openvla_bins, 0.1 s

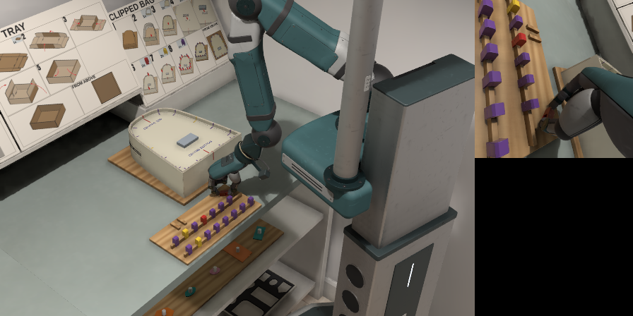R -35 92 1789, 2 68 73, -100 2 1, 8, tips 16 32 123, 15 67 125, 7 44 65. Base. Camera 1979, 1 -80 -60

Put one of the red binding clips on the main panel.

128 125 126 128 129 126 0 128 128 128 128 128 128 128 128 127 128 128 128
